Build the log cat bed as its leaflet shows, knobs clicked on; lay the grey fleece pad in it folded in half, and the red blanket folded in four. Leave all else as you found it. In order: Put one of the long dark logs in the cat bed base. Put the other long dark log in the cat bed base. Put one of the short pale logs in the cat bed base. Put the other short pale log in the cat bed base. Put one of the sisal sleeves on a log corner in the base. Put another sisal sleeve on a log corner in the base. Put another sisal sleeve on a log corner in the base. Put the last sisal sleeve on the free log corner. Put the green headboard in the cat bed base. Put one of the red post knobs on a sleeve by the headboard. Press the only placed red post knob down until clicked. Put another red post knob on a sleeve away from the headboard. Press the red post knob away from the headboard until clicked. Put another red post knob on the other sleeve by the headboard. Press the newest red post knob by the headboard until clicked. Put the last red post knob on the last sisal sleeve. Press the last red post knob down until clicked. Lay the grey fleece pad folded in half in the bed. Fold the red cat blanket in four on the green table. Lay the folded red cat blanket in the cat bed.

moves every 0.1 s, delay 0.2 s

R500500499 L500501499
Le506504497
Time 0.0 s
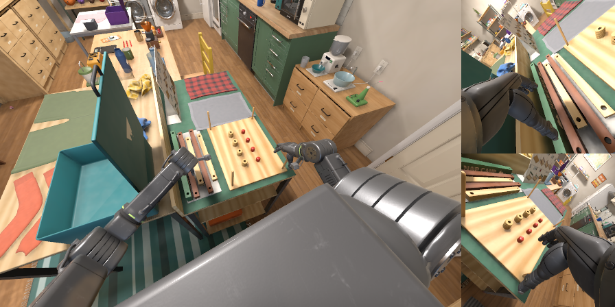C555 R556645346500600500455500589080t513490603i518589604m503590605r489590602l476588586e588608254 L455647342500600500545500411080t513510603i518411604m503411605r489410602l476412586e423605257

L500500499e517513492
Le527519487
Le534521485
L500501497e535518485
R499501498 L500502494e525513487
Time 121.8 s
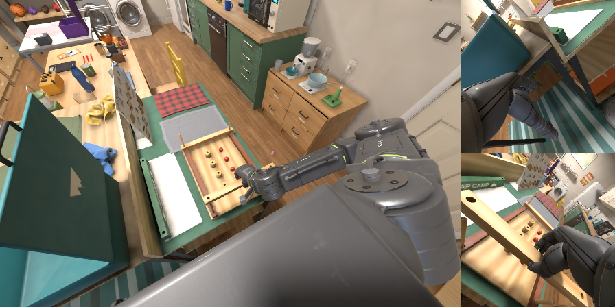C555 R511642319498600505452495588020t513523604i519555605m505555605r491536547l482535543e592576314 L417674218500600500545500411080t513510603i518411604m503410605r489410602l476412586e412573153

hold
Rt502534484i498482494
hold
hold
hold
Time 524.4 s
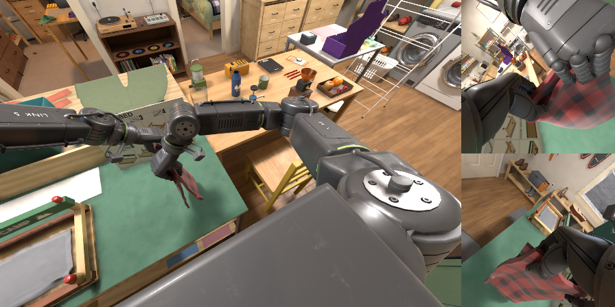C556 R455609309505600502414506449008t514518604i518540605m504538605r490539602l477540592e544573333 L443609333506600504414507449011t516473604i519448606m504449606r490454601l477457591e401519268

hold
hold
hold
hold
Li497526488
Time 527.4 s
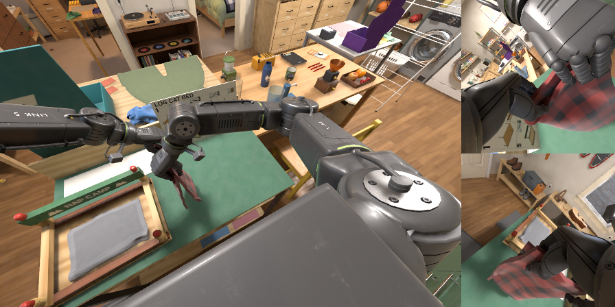C556 R455609309505600502414506449008t514518604i518540605m504538605r490539603l477540592e544573333 L444609333507600504414508449011t515473604i518448606m504449606r490454601l477457591e401519268

B500560501
B500556500
B500550500
B499544500
B499538500
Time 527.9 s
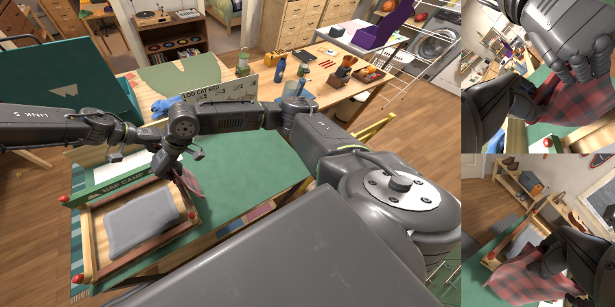C556 R455609309505600502414506449008t514518604i518540605m504538605r490539603l477540592e545573334 L444609333507600504414508449011t515473604i518448606m504449606r490454601l477457591e402519268

B500532500
B500525500
B500517500
B500509500
hold
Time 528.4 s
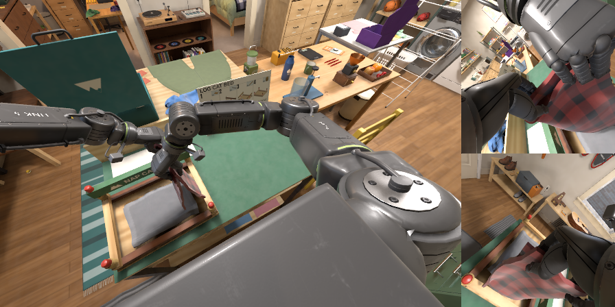C555 R455609309505600502414506449008t514518604i518540605m504538605r490539603l477540592e545573334 L444609333507600504414508449011t515473604i518448606m504449606r490454601l477457591e402519269

hold
hold
hold
hold
hold
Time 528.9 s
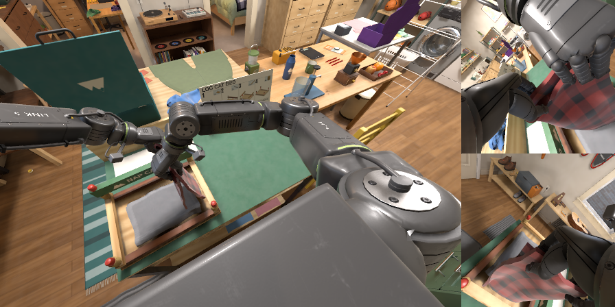C556 R455609309505600502414506449008t514518604i518540605m504538605r490539603l477540592e544573333 L443609333506600504414507449011t515473604i518448606m504449606r490454601l477457591e401519268

hold
hold
hold
hold
hold
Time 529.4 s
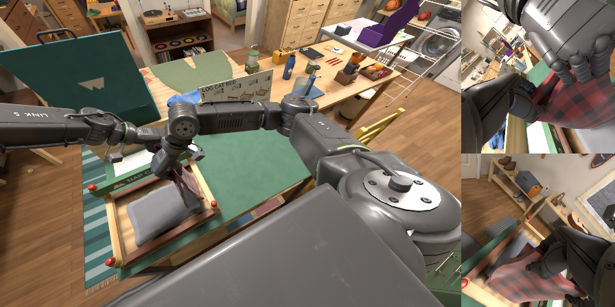C556 R455609309505600502414506449008t514518604i518540605m504538605r490539603l477540592e544573334 L443609333507600504414508449011t515473604i518448606m504449606r490454601l477457591e401519268

hold
hold
hold
hold
hold
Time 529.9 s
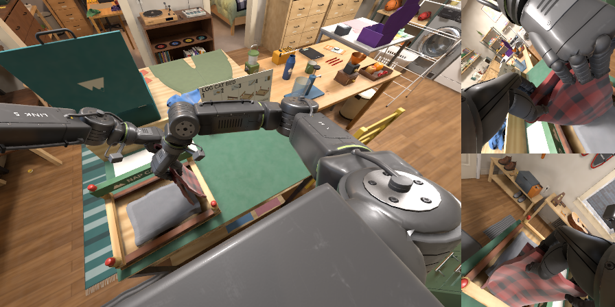C556 R455609309505600502414506449008t514518604i518540605m504538605r490539603l477540592e544573333 L443609333506600504414507449011t515473604i518448606m504449606r490454601l477457591e401519268

hold
hold
hold
hold
hold
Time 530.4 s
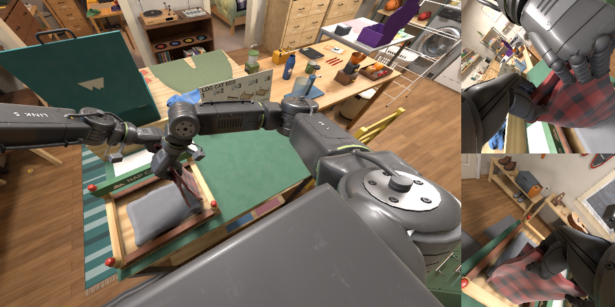C556 R455609309505600502414506449008t514518604i518540605m504538605r490539603l477540592e544573333 L443609333506600504414507449011t515473604i518448606m504449606r490454601l477457591e401519268

hold
hold
hold
hold
hold
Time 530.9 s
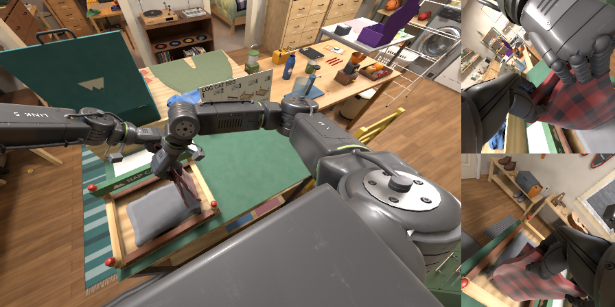C556 R455609309505600502414506449008t514518604i518540605m504538605r490539603l477540592e544573333 L443609333506600504414507449011t515473604i518448606m504449606r490454601l477457591e401519268

hold
hold
hold
hold
hold
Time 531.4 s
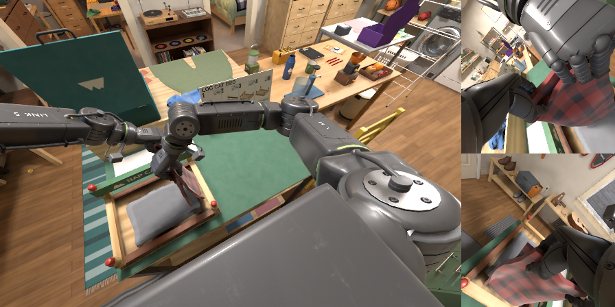C556 R455609309505600502414506449008t514518604i518540605m504538605r490539603l477540592e544573333 L443609333506600504414507449011t515473604i518448606m504449606r490454601l477457591e401519268

hold
hold
hold
hold
hold
